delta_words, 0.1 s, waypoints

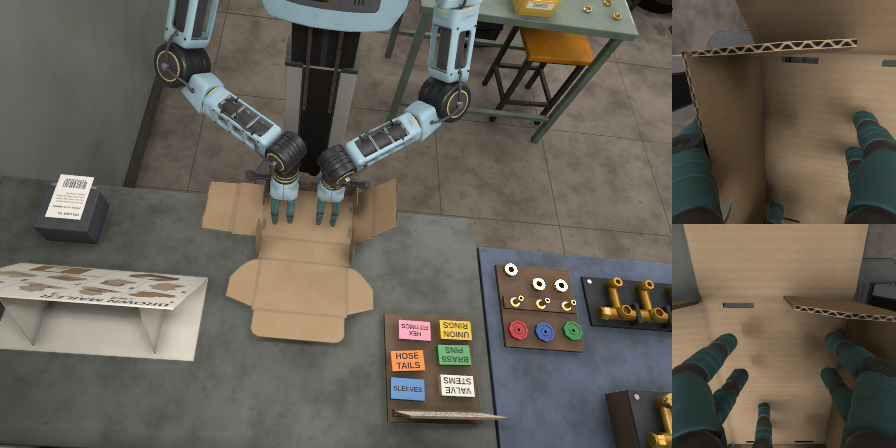R -12 1020 570, 0 100 0, 5 0 100, 76, tips 18 -49 134, 19 43 134, -19 44 135, -19 -43 134. L 100 1033 602, 0 98 21, -4 21 -98, 112, tips 18 67 131, 19 -64 132, -19 -63 132, -19 67 131. Base. Camera 1062, 10 89 45, 99 -12 0

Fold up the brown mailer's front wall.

R left 1 up 35 near 1 tipaway 0 close 50t500523499i500465494m500465494r500535494 L down 5 away 1 tipaway 0 close 1t500498500i500502501m500504502r500499501 B500500500
